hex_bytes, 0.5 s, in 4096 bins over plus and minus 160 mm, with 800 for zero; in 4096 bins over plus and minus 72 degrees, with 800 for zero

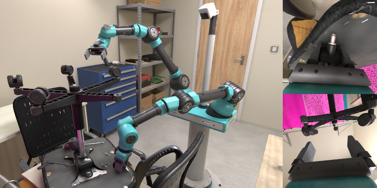R -286 136 1114, -16 45 -88, 98 -1 -18, 94. L -106 659 775, -22 98 2, -41 -8 -91, 48. Camera 1415, 0 32 95, 100 0 0

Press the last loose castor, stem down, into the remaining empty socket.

80080080080080080000678C8324AC7F37BC7C798E
